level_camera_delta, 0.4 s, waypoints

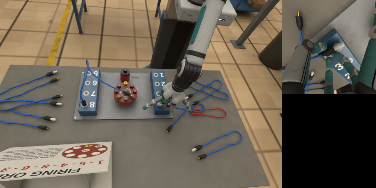R 200 650 369, -8 100 0, -3 0 100, 27, tips 0 -21 147, 112 -36 129, 12 17 146, -12 17 147, -113 -36 129. Base. Camera 1537, 10 84 54, 99 -12 0

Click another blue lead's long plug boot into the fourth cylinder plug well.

R500510500500500500501t500500500i500500500m500500500r500500500l500500500 B500500500
